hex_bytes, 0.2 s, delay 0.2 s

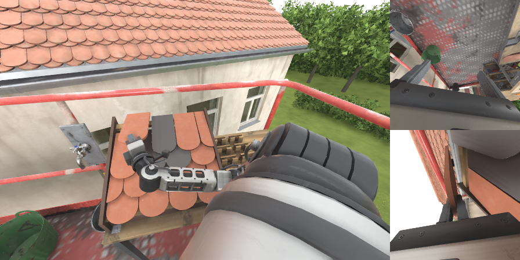R -250 338 387, -58 -2 82, 0 100 2, 10. L -515 190 -232, -38 93 -2, -27 -14 -95, 110. Base. Head -53 37. Camera 592, 0 61 80, 100 0 0

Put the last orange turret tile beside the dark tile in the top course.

8118777F8800800800FFF800800800800800800000800800800800800
